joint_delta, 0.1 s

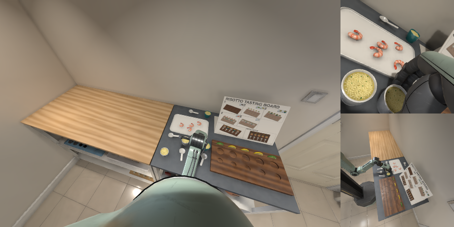R joints 6 0 124 -5 -87 8, 545 -51 43, 0 0 -100, 96 -27 0, 52, tips 20 19 149, 31 90 150, 8 91 150, -13 48 80. Torso joints 687. Base. Camera 107 21 787, 66 18 -73, 26 -96 0

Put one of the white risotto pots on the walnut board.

R500500500500500500483t501511498i500495499m500495498r500500496 B500500500
